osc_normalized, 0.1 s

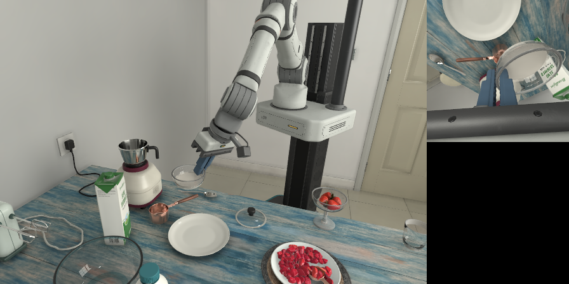R 699 204 221, 23 -39 -89, 97 13 19, 5. Camera 1085 751 586, -57 -72 -39, -79 62 1

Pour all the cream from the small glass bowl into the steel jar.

[0.023, -0.131, 0.058, -0.002, 0.006, -0.037, 1.00]
